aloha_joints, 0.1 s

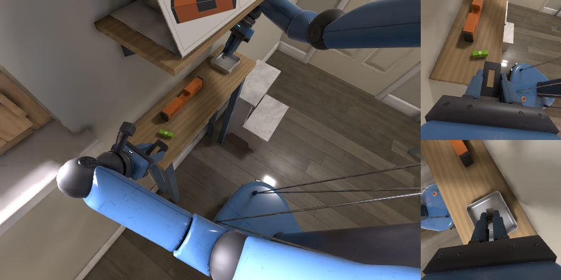R joints 25 45 40 29 -92 77, 645 -362 858, 11 49 -87, 97 -22 0, 15. L joints 15 12 91 45 -105 93, 513 171 869, 7 -69 -72, -99 -10 0, 36. Torso joints 678. Base. Camera 275 276 1394, 24 -42 -88, -76 -64 10
[0.258, 0.213, 1.580, 0.791, -1.836, 1.620, 0.39, 0.441, 0.791, 0.702, 0.508, -1.613, 1.347, 0.16, 0.678, 0.000, 0.000, 0.000]

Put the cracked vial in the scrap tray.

[0.257, 0.213, 1.580, 0.791, -1.836, 1.620, 0.29, 0.440, 0.808, 0.637, 0.508, -1.570, 1.325, 0.00, 0.678, 0.000, 0.000, 0.000]
